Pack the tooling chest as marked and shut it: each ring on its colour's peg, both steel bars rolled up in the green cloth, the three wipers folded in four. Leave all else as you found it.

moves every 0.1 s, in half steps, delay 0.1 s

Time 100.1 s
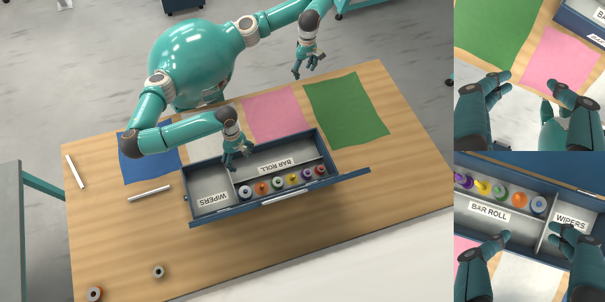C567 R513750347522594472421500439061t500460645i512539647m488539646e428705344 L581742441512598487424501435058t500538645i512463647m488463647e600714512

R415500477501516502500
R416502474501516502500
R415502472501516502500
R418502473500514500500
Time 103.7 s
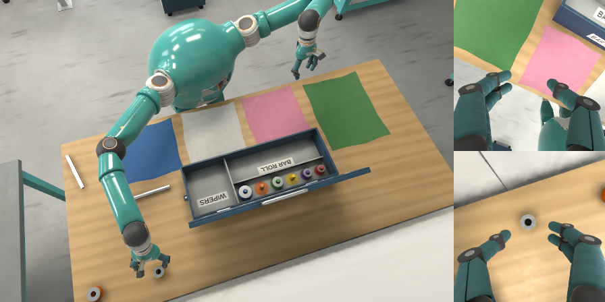C567 R438768256501594466400500496061t500460645i512539647m488539646e407719345 L581742441512598487424501435058t500538645i512463647m488463647e600713512

R505552482
R505558485
R504558488
R503548493
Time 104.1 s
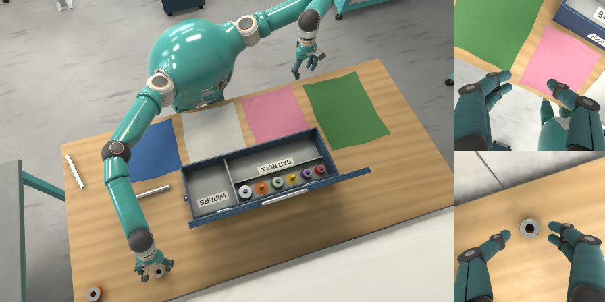C567 R439781253501594466400500496061t500460645i512539647m488539646e411722342 L581742441512598487424501435058t500538645i512463647m488463647e600713512

R501536497
R500518500
hold
hold
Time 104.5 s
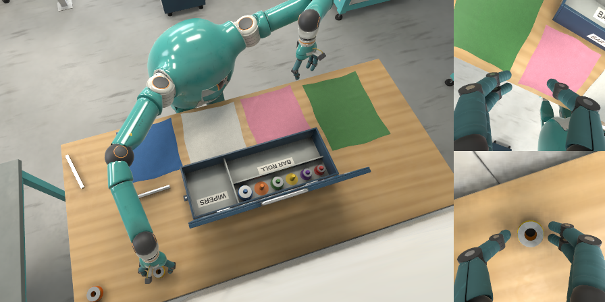C567 R440787252501594466400500497061t500460645i512539647m488539646e412724341 L581742441512598487424501435058t500538645i512463647m488463647e600713512

R500500500t500504500i500496500m500496500
Rt500505500i500495500m500495500
hold
Rt500505500i500495500m500495500
Rt500505500i500495500m500495500
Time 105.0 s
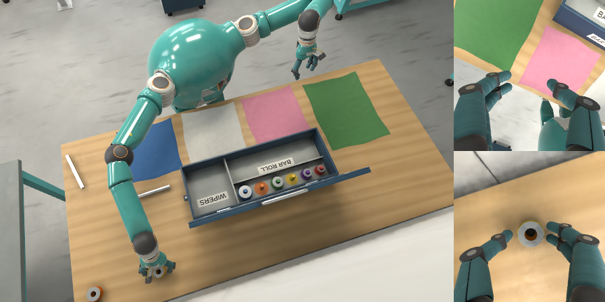C567 R440787252501594466400500496053t500465645i512535647m488535646e412724341 L581742441512598487424501435058t500538645i512463647m488463647e600713512

Ri500495500m500495500
Rt500505500i500495500m500495500
Rt500505500i500495500m500495500
Ri500495500m500495500
